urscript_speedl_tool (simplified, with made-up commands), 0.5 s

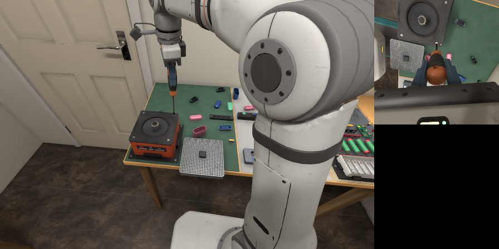R -50 312 486, 0 100 -1, -21 1 98, 31. Base. Head 8 48. Camera 579, 0 74 67, 100 0 0

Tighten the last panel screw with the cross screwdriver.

speedl(in_tool([0.004, 0.005, -0.007, 0.00, 0.00, -1.87]), a=5)
rq_move(205)
set_base([0.000, 0.000, 0.000])
set_head([0.00, 0.00])
